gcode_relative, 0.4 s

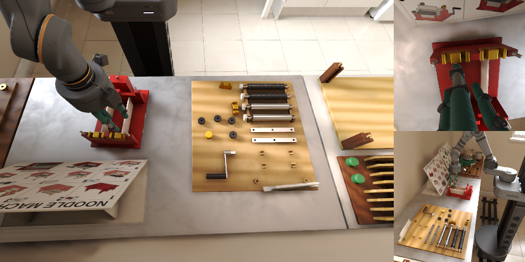R 512 11 113, 0 0 -100, 56 -83 0, 43. Base. Camera 764 238 632, -37 3 -93, 3 100 2

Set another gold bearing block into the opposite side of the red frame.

G91 G1 X-40.5 Y83.8 Z-0.5 A0.1 B0.3 C10.2 S42.5
